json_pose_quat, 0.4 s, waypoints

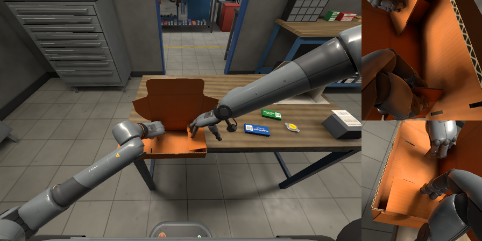R 472 -108 895, -6 -15 -99, 32 93 -17, 96, tips 17 -13 122, 29 104 124, 6 109 124, -18 105 121. L 522 121 836, 46 17 -87, -42 91 -4, 0, tips 13 -41 123, 24 -53 125, 6 -53 123, -14 -42 56. Base. Head 0 49. Camera 124 0 1391, 66 0 -75, 0 -100 0
{"right": {"position": [0.472, -0.108, 0.895], "rotation": [0.018, -0.164, -0.983, 0.081], "gripper": 0.096, "thumb": [0.017, -0.013, 0.122], "index": [0.029, 0.104, 0.124], "middle": [0.006, 0.109, 0.124], "ring": [-0.018, 0.105, 0.121]}, "left": {"position": [0.522, 0.121, 0.836], "rotation": [0.251, -0.211, 0.944, 0.036], "gripper": 0.000, "thumb": [0.013, -0.041, 0.123], "index": [0.024, -0.053, 0.125], "middle": [0.006, -0.053, 0.123], "ring": [-0.014, -0.042, 0.056]}, "base": [0.000, 0.000, 0.000], "head": [0.001, 0.850]}

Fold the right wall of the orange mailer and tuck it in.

{"right": {"position": [0.482, -0.114, 0.877], "rotation": [0.010, -0.115, -0.993, -0.037], "index": [0.029, 0.106, 0.124], "middle": [0.006, 0.106, 0.125], "ring": [-0.018, 0.106, 0.121]}, "left": {"position": [0.521, 0.123, 0.817], "rotation": [0.236, -0.212, 0.947, 0.045], "thumb": [0.023, -0.079, 0.100], "index": [0.022, -0.030, 0.114], "middle": [0.006, -0.037, 0.113]}, "base": [0.000, 0.000, 0.001], "head": [0.012, 0.851]}
